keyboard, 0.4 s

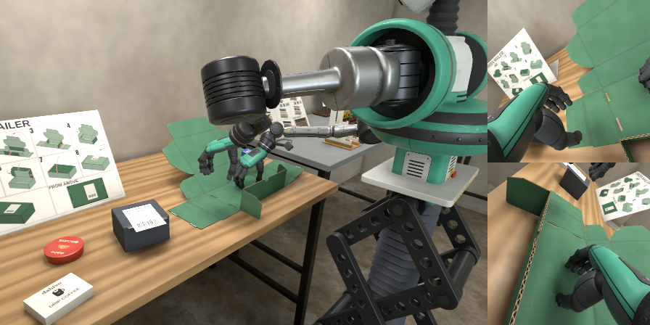R 53 510 1088, -3 100 0, -86 -2 -52, 50, tips 15 15 125, 21 79 125, 4 79 125, -12 80 122, -28 82 109. L -48 388 901, -5 100 5, 88 7 -46, 50, tips 15 -14 124, 21 -79 125, 4 -79 125, -12 -80 121, -28 -81 110. Base. Camera 1308, 2 36 93, 100 -6 0

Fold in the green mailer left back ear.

R> z5 L> a45 f3 w10 i3 e13 l3 x1
